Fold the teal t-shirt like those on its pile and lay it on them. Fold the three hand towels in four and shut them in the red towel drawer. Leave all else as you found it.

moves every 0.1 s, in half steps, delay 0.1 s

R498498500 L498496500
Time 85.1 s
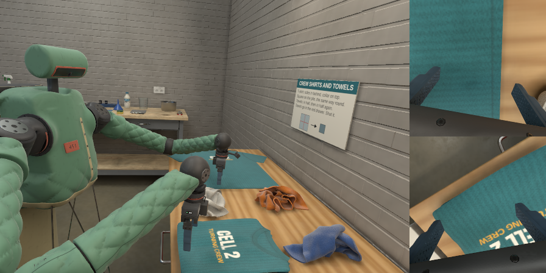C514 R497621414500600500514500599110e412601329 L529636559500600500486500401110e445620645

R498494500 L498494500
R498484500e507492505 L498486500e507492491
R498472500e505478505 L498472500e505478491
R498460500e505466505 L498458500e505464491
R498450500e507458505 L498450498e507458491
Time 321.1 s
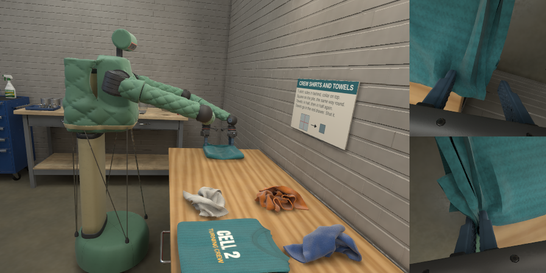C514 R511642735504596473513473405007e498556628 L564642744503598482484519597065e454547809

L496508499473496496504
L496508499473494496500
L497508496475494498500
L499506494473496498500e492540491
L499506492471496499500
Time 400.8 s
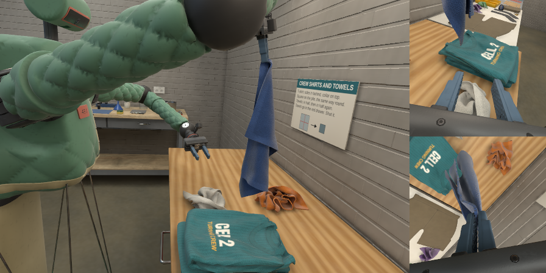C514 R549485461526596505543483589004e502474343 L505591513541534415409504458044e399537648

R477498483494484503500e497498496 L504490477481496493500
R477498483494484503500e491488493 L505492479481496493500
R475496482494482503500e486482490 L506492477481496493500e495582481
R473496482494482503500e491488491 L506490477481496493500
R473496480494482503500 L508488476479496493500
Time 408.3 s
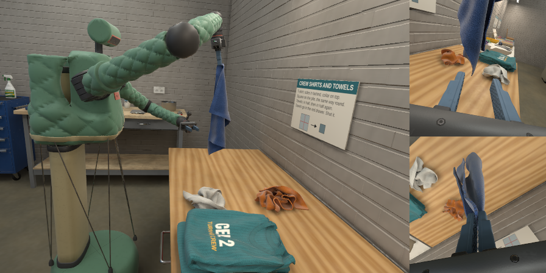C514 R519485590520598503521493598004e476471473 L489588640547504412412500453040e376571778

hold
hold
hold
hold
hold
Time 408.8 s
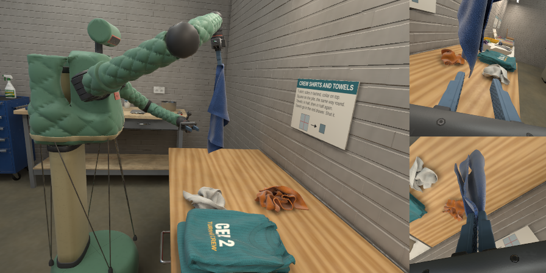C514 R519485590520598503521493598004e476471473 L489588640547504412412500453040e376571778

hold
hold
hold
hold
hold
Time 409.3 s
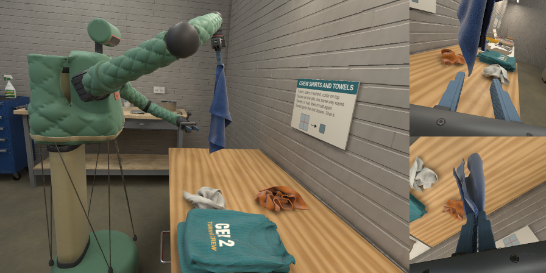C514 R519485590520598503521493598004e476471473 L489588640547503412412500453040e376571778

hold
hold
hold
hold
hold
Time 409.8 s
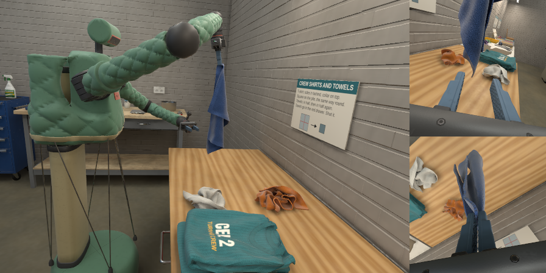C514 R519485590520598503521493598004e476471473 L489588640547504412412500453040e376571778

hold
hold
hold
hold
hold
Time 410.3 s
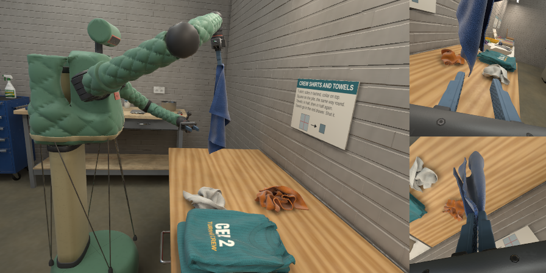C514 R519485590520598503521493598004e476471473 L489588640547504412412500453040e376571778

hold
hold
hold
hold
hold
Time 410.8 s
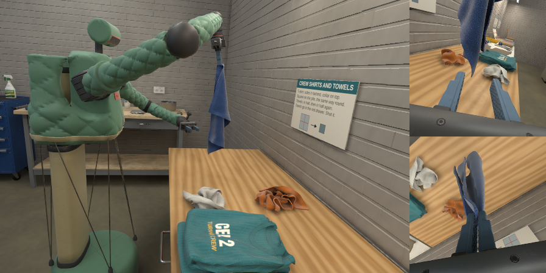C514 R519485590520598503521493598004e476471473 L489588640547504412412500453040e376571778

hold
hold
hold
hold
hold
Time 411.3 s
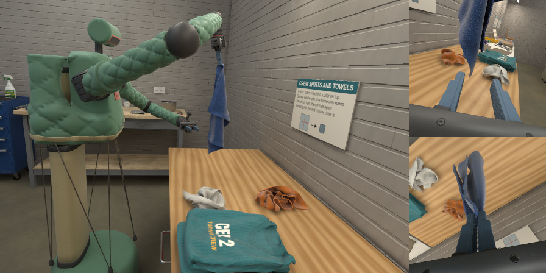C514 R519485590520598503521493598004e476471473 L489588640547504412412500453040e376571778

hold
hold
hold
hold
hold
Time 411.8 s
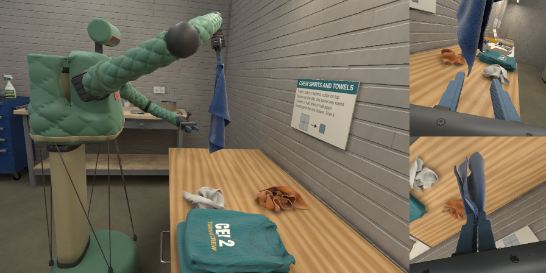C514 R519485590520598503521493598004e476471473 L489588640547504412412500453040e376571778

hold
hold
hold
hold
hold
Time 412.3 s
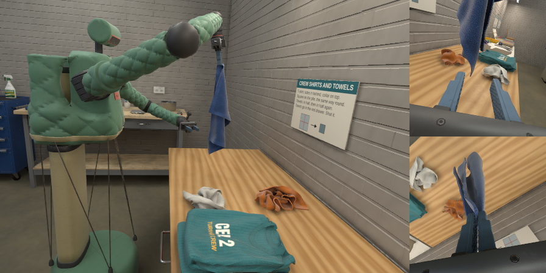C514 R519485590520598503521493598004e476471473 L489588640547504412412500453040e376571778

hold
hold
hold
hold
hold
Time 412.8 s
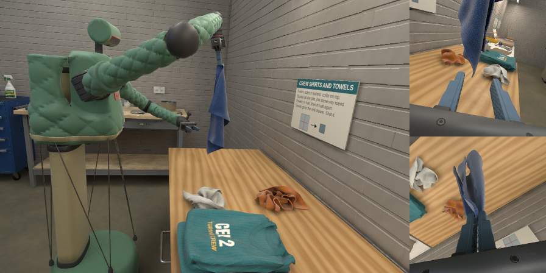C514 R519485590520598503521493598004e476471473 L489588640547504412412500453040e376571778

hold
hold
hold
hold
hold
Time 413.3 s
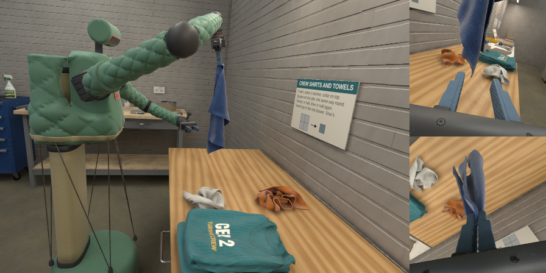C514 R519485590520598503521493598004e476471473 L489588640547504412412500453040e376571778

hold
hold
hold
hold
hold
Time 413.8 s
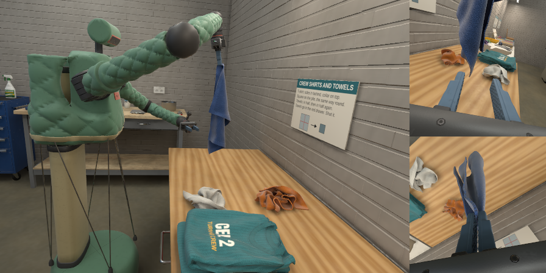C514 R519485590520598503521493598004e476471473 L489588640547504412412500453040e376571778

hold
hold
hold
hold
hold
